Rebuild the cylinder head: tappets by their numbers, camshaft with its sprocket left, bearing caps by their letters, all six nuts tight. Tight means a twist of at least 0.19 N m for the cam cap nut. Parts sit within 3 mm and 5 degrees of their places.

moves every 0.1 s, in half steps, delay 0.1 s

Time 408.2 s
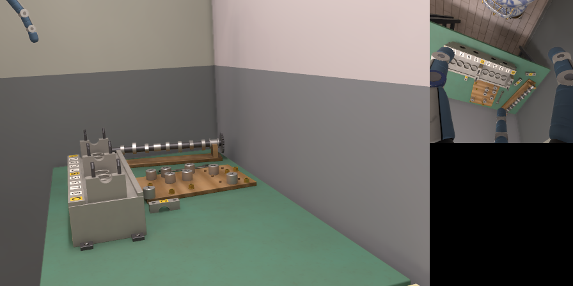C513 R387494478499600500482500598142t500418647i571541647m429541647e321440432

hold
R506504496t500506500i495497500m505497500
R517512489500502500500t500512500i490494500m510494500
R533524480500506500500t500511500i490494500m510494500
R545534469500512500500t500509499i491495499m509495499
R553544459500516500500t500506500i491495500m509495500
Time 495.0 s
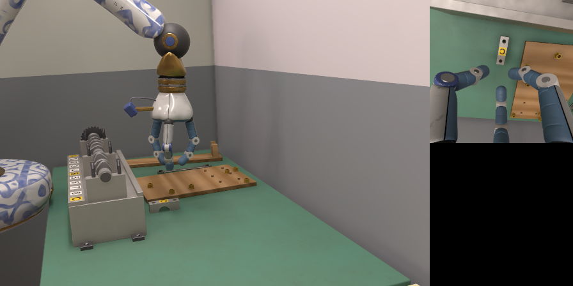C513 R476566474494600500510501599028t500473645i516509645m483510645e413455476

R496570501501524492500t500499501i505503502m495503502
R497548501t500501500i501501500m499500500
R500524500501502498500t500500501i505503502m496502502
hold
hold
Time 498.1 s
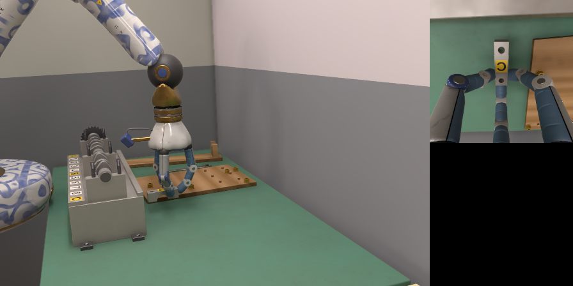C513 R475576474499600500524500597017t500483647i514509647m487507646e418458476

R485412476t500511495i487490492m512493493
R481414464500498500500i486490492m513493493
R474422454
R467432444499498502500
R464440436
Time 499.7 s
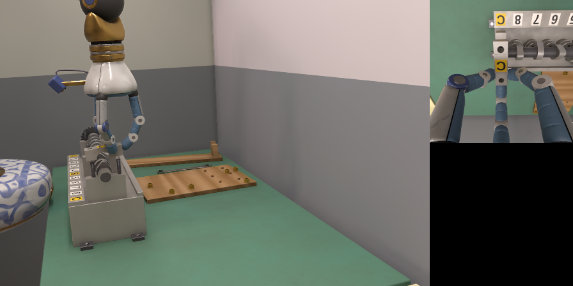C513 R454545441500600501521499598016t500483647i515509647m488507646e388443465

R502502501495500507500
R504506501494502511500
R502506501495502507500
R500504500
R498506499
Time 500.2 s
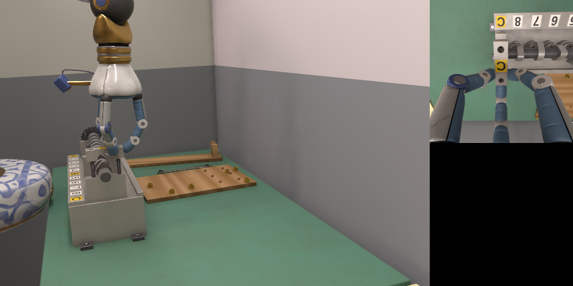C513 R455546441494600498522503598016t500483647i514508647m488507646e391444466

R500508500
R500518500
R500526500
R500528500
R500526500
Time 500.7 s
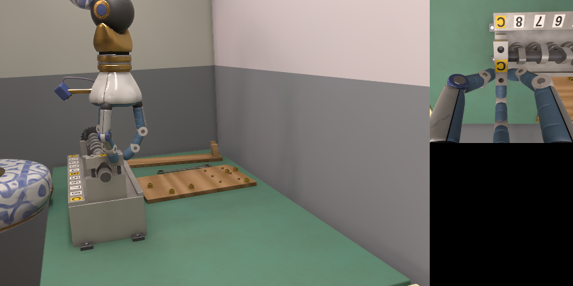C513 R455550441495600498522504598016t500483647i514508647m488507646e393444466

R500514500t501512494i486489492
R500504500
hold
hold
Rt500506497i493494496m506497497
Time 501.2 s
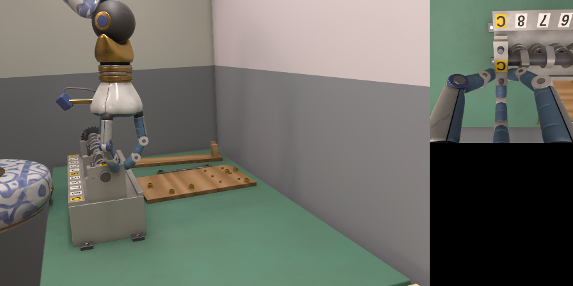C513 R455554441494600498522504598016t500483647i515508647m488507646e395445465

Rt500501500i499500500m501500500
Rt500499500i501501500m499500500
Rt500499500i501501500m498501500
Rt500498499i502501499
Rt500498500m498501500
Rt500497500i503502500m497502500
Rt500498500m496502500
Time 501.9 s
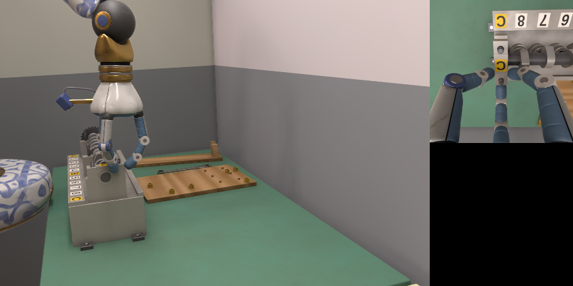C513 R455554441494600498522504598023t500479647i517510646m485508646e395445466

Ri502501500m497502500
Rm498502500
R500490500
R500474500m499501500
R500454500t500498500i501501500m497501500
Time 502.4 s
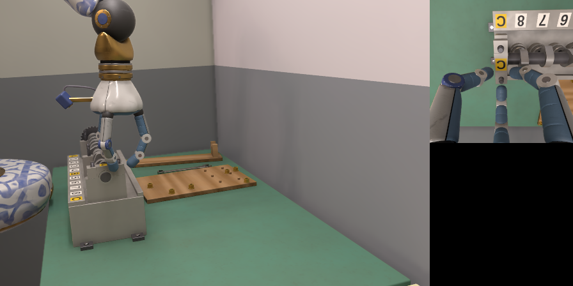C513 R455552441494600498522504598029t500478647i520511647m482511646e395445466

R500432500
R499422504500502500500
R495422513i501500500
R492434529502504501500
R487454548502504501500
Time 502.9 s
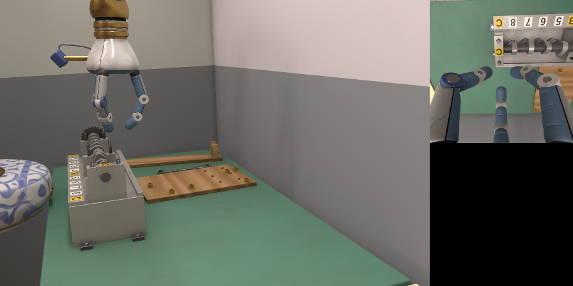C513 R454534443495600498523503597033t500476647i521512647m479512646e386442466

R482476568500504500500
R478490586500504500500
R474496597500506500500
R472500601503506499500
R472500601503506499500
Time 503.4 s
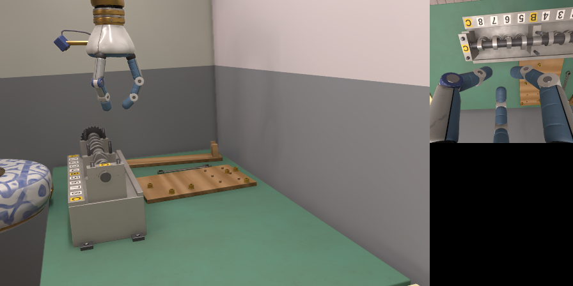C513 R449529465496600497528504596033t500476647i521512647m479512646e376440469

R472500601502506501500
R474500603502506501500
R474500601503504499500
R472500601503504499500
R472500601502506501500
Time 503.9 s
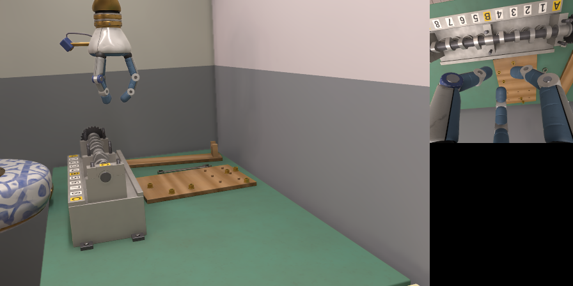C513 R442529493497600498532503595033t500476647i521512647m479512646e371440471

R472500602502506501500
R472500601503506499500
R472500601503506499500
R474500601503506499500
R474502601503506499500
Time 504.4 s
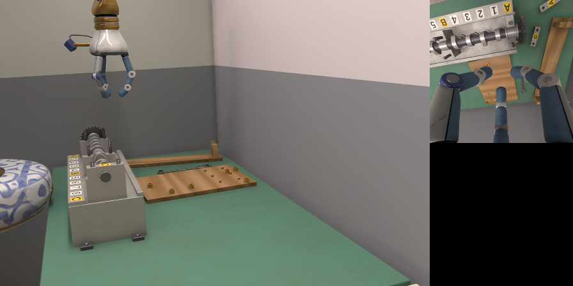C513 R435529521497600498538503592033t500476647i521512647m479512646e374440476

R473502599503506499500
R477510587
R482526568502504501500
R489546547502504501500
R494566528503504499500
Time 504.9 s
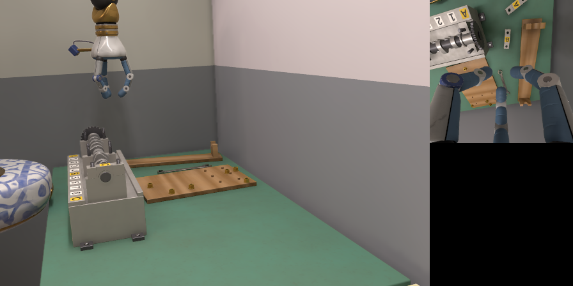C513 R430533544498600498542503591033t500476647i521512647m479512646e383443484

R496584511503504499500
R499596502503506499500
R500602500503506499500
R500604500503504499500
R500600500501504498500
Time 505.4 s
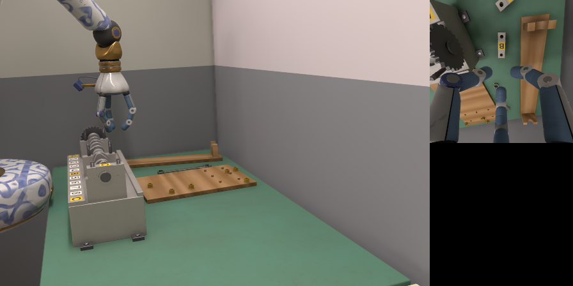C513 R429558547499600499547501588033t500476647i521512647m479512646e392447492

R501590498
R499574497
R498556499
R500532500
R500514500
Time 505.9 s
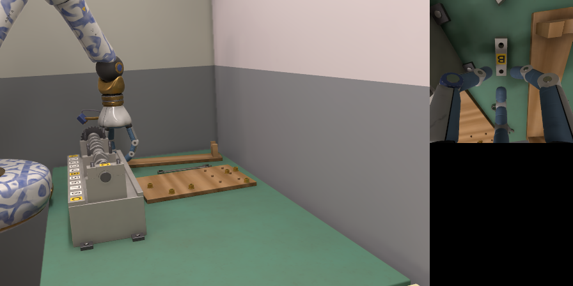C513 R429579547499600499548501588033t500476647i521512647m479512646e401455502

hold
hold
hold
R500510500
R500520500
R500524500
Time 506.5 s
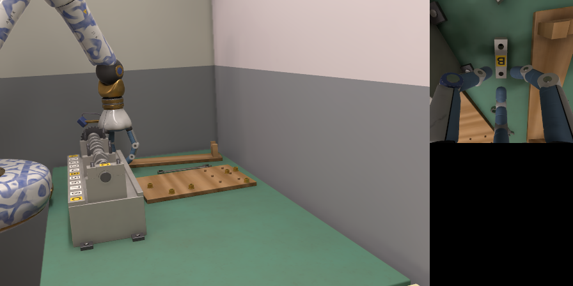C513 R429581547500600499548501588033t500476647i521512647m479512646e402456503

R500520500
hold
R501502498
Rt500503500i497499500m502499500
R500500500t500505500i495497500m504498500
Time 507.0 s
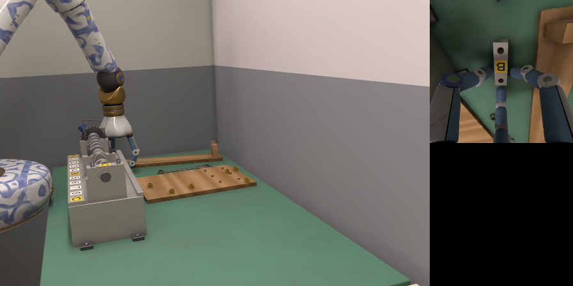C513 R429585547500600499548501588033t500476647i521512647m479512646e404458505

Rt500505500
Rt500505500i495497500m504498500
Rt500505500i495497500m504498500
Rt500501500i499500500m504498500
Rt500499499m504498500
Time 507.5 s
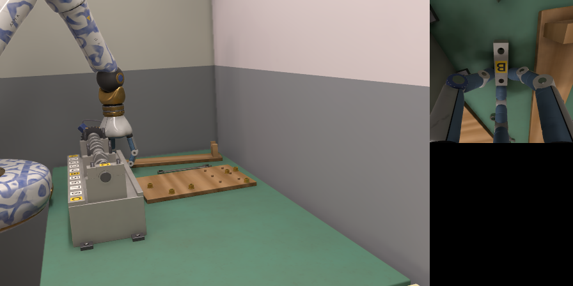C513 R429585547500600499548501588021t500482647i516509647m484509646e404458505

Rm504498500
Rt500505499i495497498m502499499
Rt500509497i490494495m507496496
Rt500510496i488493494m509495494
Rm509495495
R500496500t500508497i489492495
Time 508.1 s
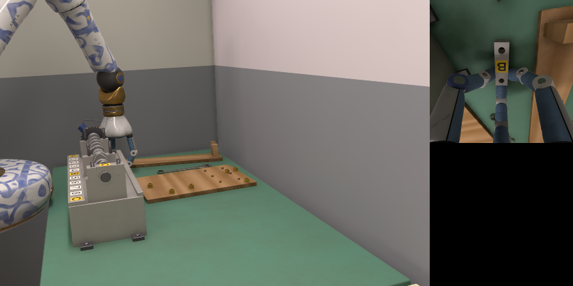C513 R429585547500600499548501588017t500483646i514510647m487508646e404458505

R500482500
R500464500i489492494
R501444498t500509496m509495495
R500424500500498500500t500510496i488492493m510495495
R500408500500494500500t500511495i487491492m511494494
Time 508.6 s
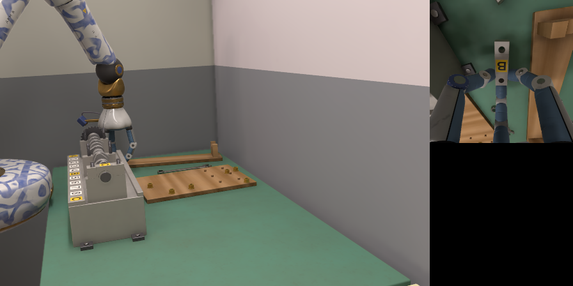C513 R429578547500600499548501588017t500483647i514509647m487507646e401454501

R500400500500494500500t500512495i486490492m512494494
R500396500499494502500
R500396500499492502500
R500396500500492500500t500511494
R500396500500494500500
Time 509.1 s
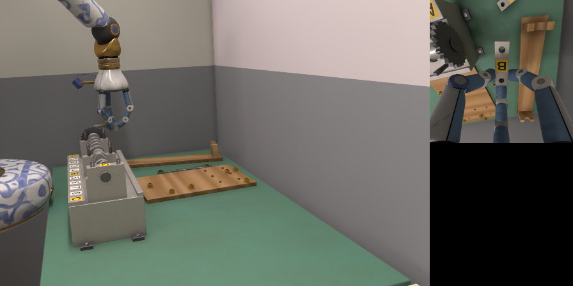C513 R429550547500600500543500590016t500483647i514509647m488507646e389446490

R500396500499494502500
R502398501499492502500
R502408494498492499500
R504420484498494499500
R508442467499496502500
